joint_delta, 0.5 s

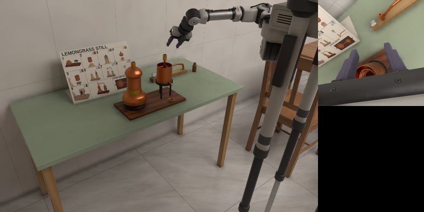R joints 55 99 -89 114 64 -68 -89, 826 16 1019, 61 1 -79, -34 -90 -27, 50. Torso joints 676. Base. Camera -253 1007 1493, 66 -55 -52, -63 -77 1

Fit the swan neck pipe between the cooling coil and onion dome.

R515423483423443518622500 B500500500
